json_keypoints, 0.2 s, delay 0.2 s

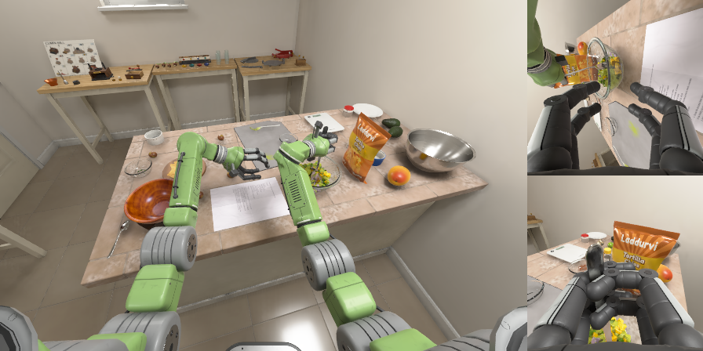R 746 -259 217, 65 -73 -20, -72 -68 11, 0, tips 20 17 125, 18 -15 89, -18 -17 89, -18 14 116. L 658 11 149, 18 -83 -53, -11 52 -85, 42, tips 19 29 147, 18 -29 147, -18 -29 147, -18 29 147. Base. Head 0 45. Camera 115 1 650, 71 0 -70, 0 -100 0
{"right": {"points": [667.7, -171.7, 240.8, 753.4, -252.4, 215.7, 738.9, -266.0, 217.9], "thumb": [19.7, 16.7, 124.7], "index": [18.4, -15.3, 88.5], "middle": [-18.4, -17.2, 88.8], "ring": [-18.4, 13.7, 116.5]}, "left": {"points": [637.0, 110.5, 213.0, 654.9, 27.1, 123.0, 661.8, -5.0, 175.5], "thumb": [18.6, 28.7, 146.6], "index": [18.4, -29.2, 146.6], "middle": [-18.4, -29.2, 146.9], "ring": [-18.4, 28.8, 146.7]}, "base": [0.0, 0.0, 0.000], "head": [0.000, 0.780]}

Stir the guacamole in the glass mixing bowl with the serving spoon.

{"right": {"points": [677.6, -178.1, 301.1, 766.5, -257.0, 281.8, 752.2, -270.9, 283.4], "thumb": [19.5, 29.0, 111.7], "index": [18.4, -21.5, 87.8], "middle": [-18.4, -24.8, 87.0], "ring": [-18.4, 20.2, 107.0]}, "left": {"points": [638.1, 109.9, 212.7, 655.9, 26.5, 122.8, 662.7, -5.5, 175.0], "thumb": [18.6, 28.0, 146.6], "index": [18.4, -29.3, 146.6], "middle": [-18.4, -29.3, 146.9], "ring": [-18.4, 28.3, 146.7]}, "base": [0.1, -0.1, 0.000]}
